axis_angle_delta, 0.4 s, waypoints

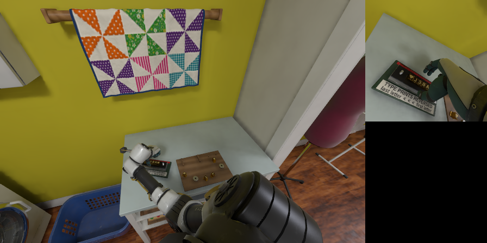R 516 -334 76, 0 0 -100, 51 -86 0, 54, tips 15 12 125, 24 82 126, 7 81 126, -10 39 65, -21 39 59. Base. Head -50 39. Camera 47 -69 771, 51 -59 -63, -76 -65 0

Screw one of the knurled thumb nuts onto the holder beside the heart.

position: 0.0 0.0 1.9; rotation: -0.15 0.98 0.12 0.1; gripper: 5.5; thumb: 0.0 0.0 0.0; index: 0.0 0.1 0.0; middle: 0.0 0.0 0.0; ring: 0.0 0.1 0.0; little: 0.0 0.0 0.0
base: 0.0 0.0 0.0
